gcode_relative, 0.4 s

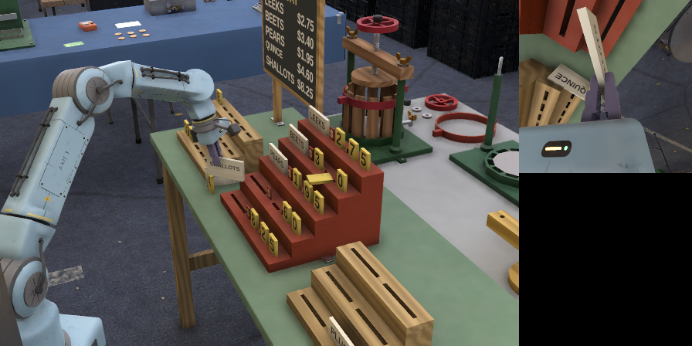R 620 -271 133, -7 -25 -97, -97 25 0, 6. Base. Camera -798 -641 893, 86 16 -48, 17 -99 -3

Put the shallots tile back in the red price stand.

G91 G1 X-6.8 Y-11.0 Z-6.9 A0.1 B-0.2 C-16.2 S0.0
